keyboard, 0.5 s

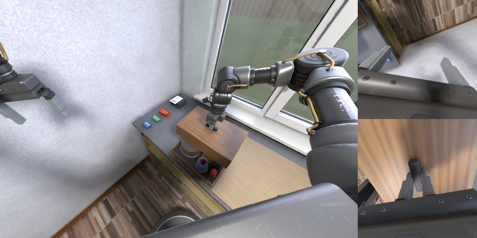R 187 512 434, 0 100 1, 66 -1 75, 18. L -413 256 256, 0 100 0, -98 0 -22, 110. Base. Camera 777, 0 72 69, 100 0 0

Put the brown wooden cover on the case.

R> a41 f54 s48 e2 x17
